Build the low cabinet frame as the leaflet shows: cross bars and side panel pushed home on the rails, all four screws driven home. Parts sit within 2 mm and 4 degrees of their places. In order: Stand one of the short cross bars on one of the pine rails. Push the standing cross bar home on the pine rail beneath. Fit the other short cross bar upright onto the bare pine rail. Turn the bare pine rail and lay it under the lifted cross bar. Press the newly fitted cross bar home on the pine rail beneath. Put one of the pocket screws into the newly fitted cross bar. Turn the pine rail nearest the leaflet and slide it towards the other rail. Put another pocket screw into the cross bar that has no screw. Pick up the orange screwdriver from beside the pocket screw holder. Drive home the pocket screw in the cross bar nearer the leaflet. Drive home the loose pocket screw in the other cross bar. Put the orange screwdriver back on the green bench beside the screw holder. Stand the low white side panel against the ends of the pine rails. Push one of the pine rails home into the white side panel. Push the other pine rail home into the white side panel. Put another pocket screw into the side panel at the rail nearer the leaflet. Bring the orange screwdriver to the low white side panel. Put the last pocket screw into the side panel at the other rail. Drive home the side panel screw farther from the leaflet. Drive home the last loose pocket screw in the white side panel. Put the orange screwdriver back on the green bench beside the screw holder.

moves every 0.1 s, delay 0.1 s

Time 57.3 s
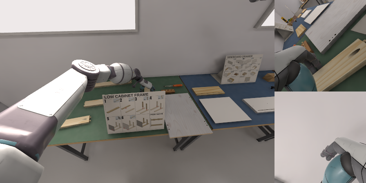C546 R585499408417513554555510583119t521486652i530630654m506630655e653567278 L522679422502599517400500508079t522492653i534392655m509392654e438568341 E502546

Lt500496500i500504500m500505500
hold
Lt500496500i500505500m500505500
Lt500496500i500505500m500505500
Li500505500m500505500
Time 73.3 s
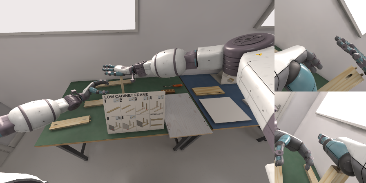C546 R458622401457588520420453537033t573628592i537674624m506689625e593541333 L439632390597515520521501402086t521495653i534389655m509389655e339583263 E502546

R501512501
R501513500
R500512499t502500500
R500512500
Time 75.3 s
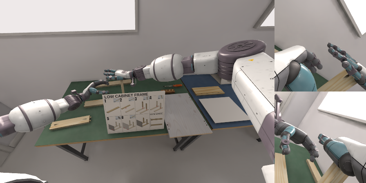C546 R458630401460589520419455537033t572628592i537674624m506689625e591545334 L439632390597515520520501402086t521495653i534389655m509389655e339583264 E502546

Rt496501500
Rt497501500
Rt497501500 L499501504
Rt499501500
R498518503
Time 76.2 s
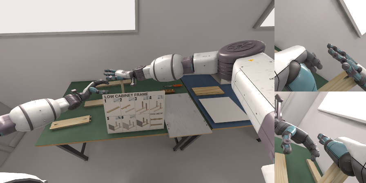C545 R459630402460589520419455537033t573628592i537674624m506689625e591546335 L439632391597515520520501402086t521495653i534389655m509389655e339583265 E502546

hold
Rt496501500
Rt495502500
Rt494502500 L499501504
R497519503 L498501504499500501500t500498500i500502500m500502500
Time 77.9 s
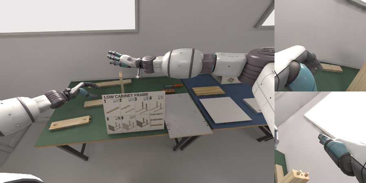C546 R471600410460573555427438528033t572628592i537674624m506689625e610547324 L416637382570566527528509404074t521489653i533395655m509395655e331571247 E502546

R534494522518517508500 L477508485496500517500
R535495523516520509500 L477509485496500518500
R537496525512522509500e500560478 L476509484496499518500
R536495524508523509500e496543485 L475510482495499518500
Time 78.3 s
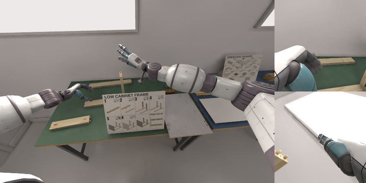C546 R486595421469554578441425529033t572628592i537674624m506689625e618575314 L406640376552582524526511404074t521489653i533395655m509395655e329564245 E502546

R535492522505525509500e493527493 L475510480494500517500
R534495520501526508500e490518499 L474511478494500517500
R535494520497526507500e490508504 L473511478495500517500
R536493520494525506500e489499508 L473510477494500516500
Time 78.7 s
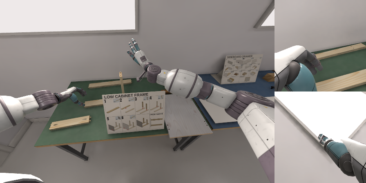C546 R501591430490549587462417542033t572628592i537674624m506689625e616586311 L395644368531593519525511404074t521489653i533395655m509395655e327556241 E502546

R538495520490524504500e489493510 L474512476494501515500
R539494520488523502500e489488513 L475512476494500514500
R542493521485522501500e490482514 L475512475494500513500
R543494521483521500500e491479515 L475512475493500513500
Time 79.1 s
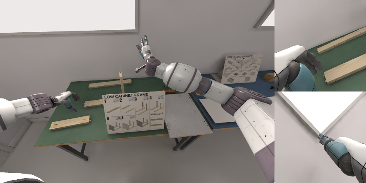C546 R518589438513560579484423562033t572628592i537674624m506689625e613584314 L383648358511599512522509403074t521489653i533395655m509395655e326549238 E502546

R546492522481518498500e493474515 L474510476493500512500
R548493522479515497500e494471514 L475512475493500511500
R550494522478512496500e496470512 L474512476494500511500
R551492521477508496500e497468511 L475511477494500511500
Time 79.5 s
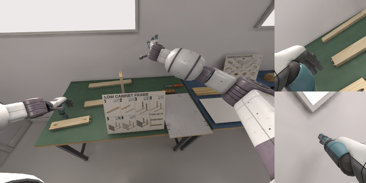C546 R539587446531578555499442582033t572628592i537674624m506689625e611575319 L372652348495600503521504402074t521489653i533395655m509395655e326543235 E502546

R552494520476504496500e498469509 L478510480495499509500
R552494520475501497500e496469509 L483508486496499507500
R550494518475498498500 L491504493
R546496516476496499500 L496503497
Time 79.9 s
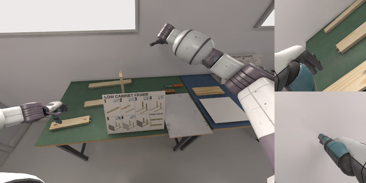C546 R560585453538589524501473596033t572628592i537674624m506689625e609562323 L364656341484599497522501402074t521489653i533395655m509395655e326539234 E502546

R536497513480495500500
R526497509485496501500
R514499504492497501500 L500500500
hold
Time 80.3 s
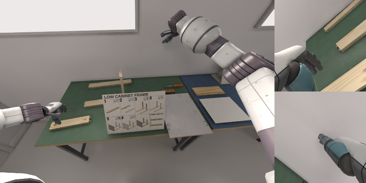C546 R574584457538593502496500600033t572628592i537674624m506689625e604553327 L363656340483599497522500402074t521489653i533395655m509395655e326539234 E502546

R501500500
hold
hold
hold
hold
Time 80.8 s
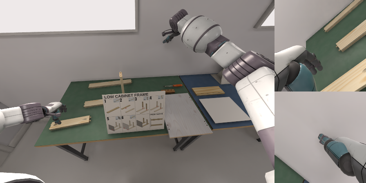C546 R574584457537593502495500600033t572628592i537674624m506689625e603553328 L363656340484599497522501402074t521489653i533395655m509395655e326539234 E502546

L500501498
R501500501 L501501497
L501501497
hold
R500501500
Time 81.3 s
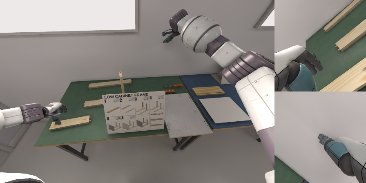C546 R574584457538593502495500600033t572628592i537674624m506689625e603553328 L363656339484599497522501402074t521489653i533395655m509395655e326538234 E502546

L500500500
hold
Rt506497501i501501498m500499501
Rt523477514i500490510m501491510
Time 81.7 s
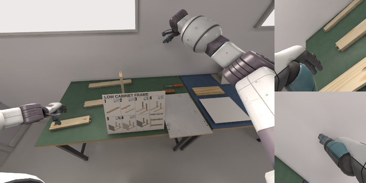C546 R574584457538593502495500600033t572628592i537674624m506689625e603553328 L363656339484599497522500402074t521489653i533395655m509395655e326538234 E502546

Rt526442537i498475521m502471522
Rt500408555i497463525m502459525
Rt448389551i498471518m502451519
Rt430410529i499483509
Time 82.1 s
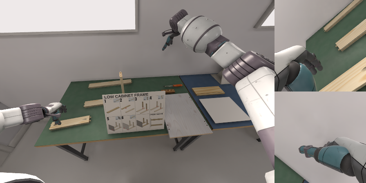C546 R574584457538593502495500600068t593561636i535644647m508656649e603553328 L363656339484599497522500402074t521489653i533395655m509395655e326538234 E502546

Rt441445507i499491504
Rt475475496
Rt487490497
L500508500t500498500i500501500m500501500
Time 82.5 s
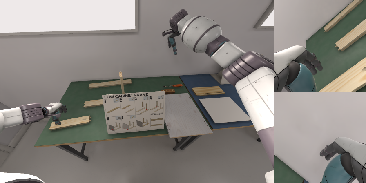C546 R575584457538593502495500600119t527488652i534630654m509631655e603553328 L363656339484599497522500402074t521489653i533395655m509395655e326538234 E502546

L500520500t500494500i500503500m500503500
L500530500t500498500i500501500m500501500
L501532500t500501500
L500531500
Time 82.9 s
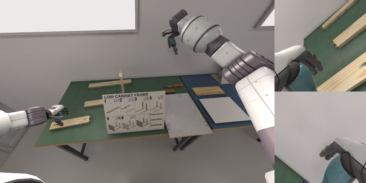C546 R574584457538593502495500600119t521486652i533629654m509631655e603553328 L363664339484599497522500402069t522486653i533396655m509396655e326543235 E502546

L501531499
L501527500
L501519500
L499511500
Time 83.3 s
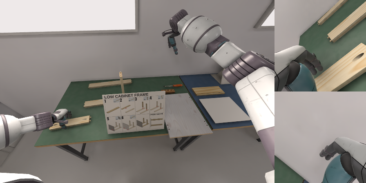C546 R574584457538593502495500600119t521486652i533629654m509631655e603553328 L364676339484599497522500402072t521488653i533396655m509396655e326552237 E502546

L500508499
L500505499
L500503500
hold
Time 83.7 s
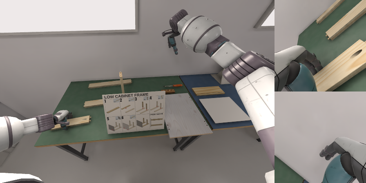C546 R574584457538593502495500600119t521486652i533629654m509631655e603553328 L364679339484599497522500402072t521488653i533396655m509396655e327555238 E502546

hold
hold
hold
hold
L500499500
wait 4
Lt500496500i500504500m500504500
Lt500495500i500505500m500505500
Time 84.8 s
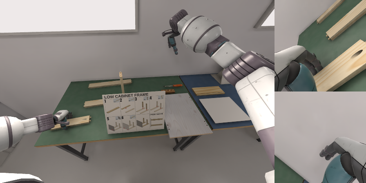C546 R574584457538593502495500600119t521486652i533629654m509631655e603553328 L363679339483599497522500402072t521488653i533396655m509396655e327555237 E502546

Lm500505500
Lt500496500i500505500m500505500
Lt500496500i500505500m500505500
Li500505500m500505500
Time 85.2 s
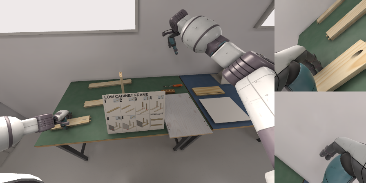C546 R574584457538593502495500600119t521486652i533629654m509631655e603553328 L364679339483599497522500402062t522483653i533401655m509401655e327555238 E502546

Lt500496500i500505500m500501500
Lt500494499i500503499m500503499
Lt501482498i499508499m500508498
Lt502471494i499513498m500514496
Lt502470494i499514498m500514496
Lt502469493i499516497m500516496
Li499517497m499517496
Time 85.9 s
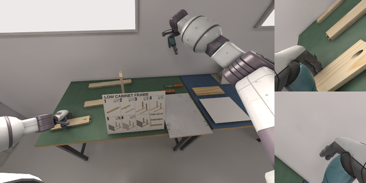C546 R574584457538593502495500600119t521486652i533629654m509631655e603553328 L364679339484599497522500402054t522479653i534405655m509405654e327555237 E502546

hold
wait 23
L501489500
L501478501500500499500
L504465507500498496500
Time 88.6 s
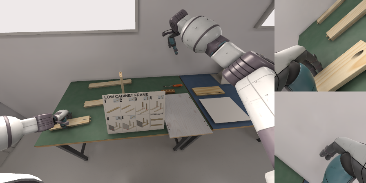C546 R574584457538593502495500600119t521486652i533629654m509631655e604553327 L364676339483599497522501402054t522480653i534406654m509405655e327554237 E502546

L507460513499497491500
L512460522500496487500
L514465528501495484500
L518472533502494483500
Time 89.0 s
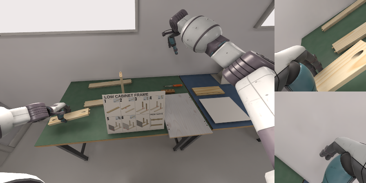C546 R574584457538593502495500600119t521486652i533629654m509631655e603553328 L368662346496600496526497403054t522480653i534406654m509406655e326546236 E502546

L520475535503495483500t503469493i498516497m500516496
L521478536504496483500
L521480536505496483500
L522483536506495483500
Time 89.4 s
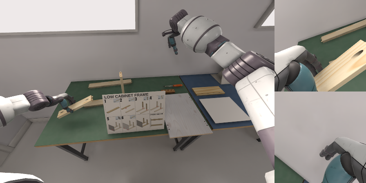C546 R574584457538593502495500600119t521486652i533629654m509631655e603553327 L377652359520598501531494405054t522480653i533405654m509406655e326550238 E502546

L523485535508494483500
L523488534510494482500
L522488532512493482500
L520489526513493482500
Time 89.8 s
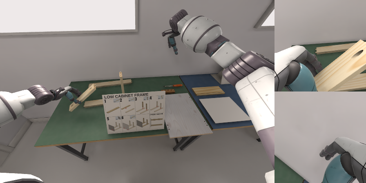C546 R574584457538593502495500600119t521486652i533629654m509631655e603553327 L387646374542590513537496407054t522480653i533405654m509406655e328558242 E502546

L518490521514493482500
L515490515514493482500
L513490509514493482500
L510489502512495484500e503521486
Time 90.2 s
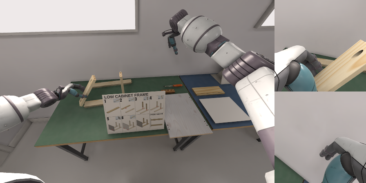C546 R574584457538593502495500600119t521486652i533629654m509631655e603553327 L395641383560573533546502411054t522480653i533406654m509406655e329565243 E502546

L509490498510496486500e504525482
L507489497510497487500e506531479
L506489494509498486500e509539473
L505485491510499485500e512542469
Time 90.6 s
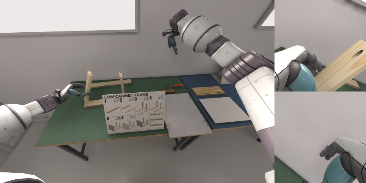C546 R574584457537593502495500600119t521486652i533629654m509631655e603553328 L399636383571554546551505414054t522480653i533406654m509406655e330574237 E502546

L505479488510499483500
L506476483510501481500
L506476481508502481500
L505477484507503483500
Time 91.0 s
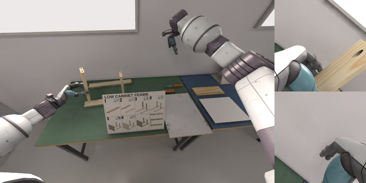C546 R575584457537593502495500600119t521486652i533629654m509631655e603553328 L401626378581530551552503415054t522480653i533406654m509406655e335590224 E502546

L504482489505502488500
hold
L501498499501501498500
hold
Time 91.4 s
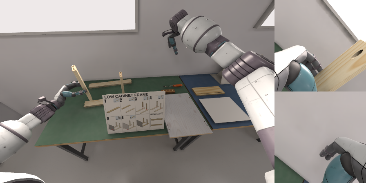C546 R574584457537593502495500600119t521486652i533629654m509631655e603553328 L402620374585516550551501414054t522480653i533406654m509406655e338596217 E502546

hold
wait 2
B500502500
B500504501
B500507501
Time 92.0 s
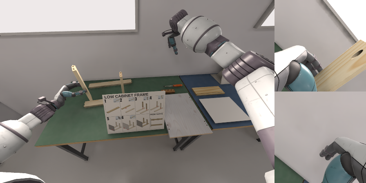C546 R574584457537593502495500600119t521486652i533629654m509631655e603553328 L402620374585516550550501414054t522480653i533406654m509406655e338596217 E502546

B499510502
B499513502
B499516502
B499518502
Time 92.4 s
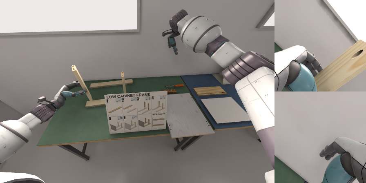C546 R574584457537593502495500600119t521486652i533629654m509631655e603553327 L402620374585516550550501414054t522480653i533406654m509406655e338596217 E502546

B498521503
B498523503
B499525503
B499527504
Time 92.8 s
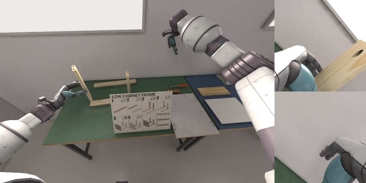C546 R574584457537593502495500600119t521486652i533629654m509631655e603553328 L402620374585516550550501414054t522480653i533406654m509406655e338596217 E502546

B498530505
B497532505
B498534504
L499499499 B498535504
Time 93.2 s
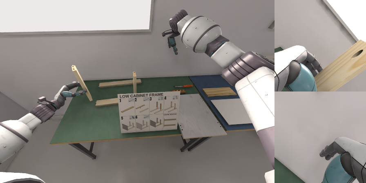C546 R574584457537593502495500600119t521486652i533629654m509631655e603553327 L402620374585516550550501414054t522480653i533406654m509406655e338596217 E502546

B498537505
B497538506
B497539506
B497540505
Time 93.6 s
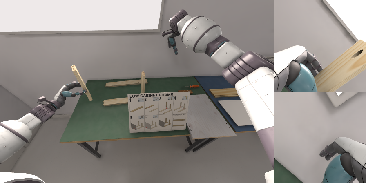C546 R574584457537593502495500600119t521486652i533629654m509631655e603553328 L402620374585516550550501414054t522480653i533406654m509406655e338596217 E502546

B497542505
B497543506
B497543506
B498543506
